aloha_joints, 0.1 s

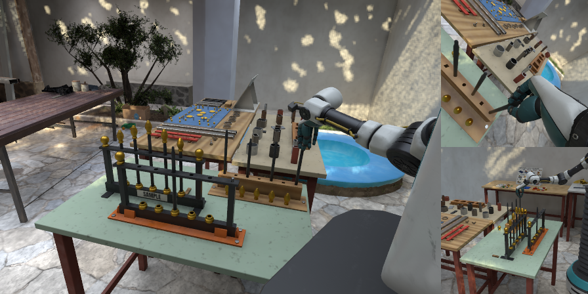R joints 19 47 74 24 -67 34, 476 -630 237, -1 0 -100, 72 -69 0, 3, tips 14 36 124, 22 53 126, 4 54 125, -12 49 122, -28 51 110. Torso joints 443. Base. Camera 58 233 585, 66 -66 -38, -70 -72 4
[0.339, 0.821, 1.285, 0.414, -1.165, 0.601, 0.03, 0.014, 0.036, 0.124, 0.022, 0.053, 0.126, 0.004, 0.054, 0.125, -0.012, 0.049, 0.122, -0.028, 0.051, 0.110, 0.443, 0.000, 0.000, 0.000]

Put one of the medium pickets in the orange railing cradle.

[0.342, 0.831, 1.306, 0.421, -1.186, 0.607, 0.00, 0.016, 0.044, 0.122, 0.021, 0.045, 0.123, 0.005, 0.050, 0.123, -0.012, 0.047, 0.122, -0.027, 0.049, 0.110, 0.444, 0.000, 0.000, 0.000]
